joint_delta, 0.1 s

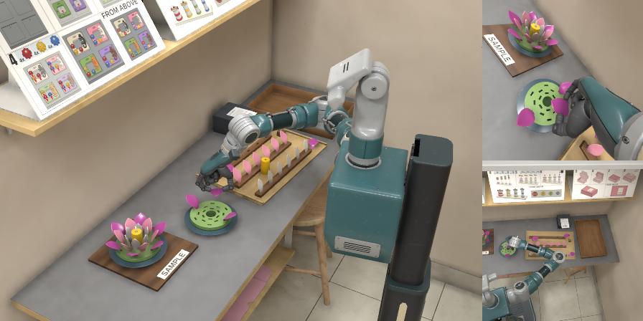R joints 59 64 -59 124 62 -75 48, 474 -168 92, -14 6 -99, 97 19 -13, 20, tips 17 22 107, 17 69 108, 6 45 63, -10 43 56, -22 41 51. Torso joints 648. Base. Camera -10 1113 1125, 25 -79 -56, -95 -30 0

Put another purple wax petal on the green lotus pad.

R531409471500470436588485t500506498i501494498m500500500r500500500l501499500 T499 B500500500
